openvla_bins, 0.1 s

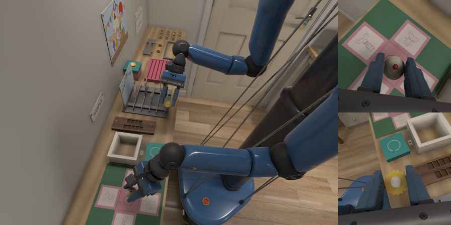R -5 -44 748, -25 97 8, -96 -26 11, 37. L -129 268 597, -61 65 44, -38 -74 56, 34. Base. Camera 724, 7 -63 -78

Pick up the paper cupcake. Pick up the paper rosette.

128 128 128 128 128 128 99 124 133 133 128 128 128 91 128 128 128
